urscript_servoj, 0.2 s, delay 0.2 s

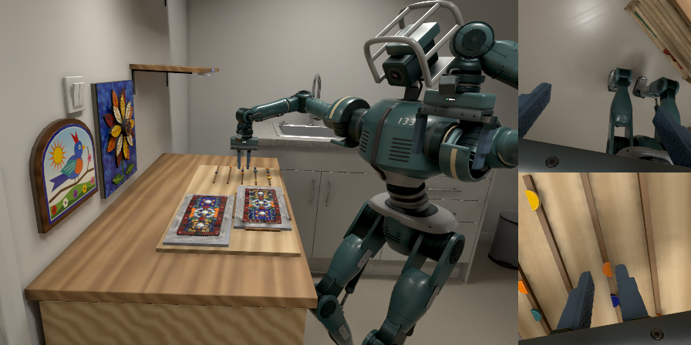R joints 64 107 -74 108 -85 79 -57, 283 -540 56, 0 1 -100, 85 -53 -1, 24. L joints 130 65 -90 113 -58 115 -125, 329 292 307, 0 0 -100, 0 -100 0, 110. Torso joints 336. Base. Camera 995 629 449, -54 -79 -29, -84 55 5
servoj([1.1172, 1.8696, -1.2902, 1.8858, -1.4826, 1.3828, -0.9879]) # right
rq_move(198) # right
servoj([2.2755, 1.1357, -1.5793, 1.9729, -1.0124, 2.0125, -2.1767]) # left
rq_move(0) # left
set_torso([0.336])
set_base([0.000, 0.000, 0.0000])

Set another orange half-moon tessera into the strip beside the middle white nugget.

servoj([1.0988, 1.8612, -1.3173, 1.8808, -1.5027, 1.3419, -0.9847]) # right
rq_move(208) # right
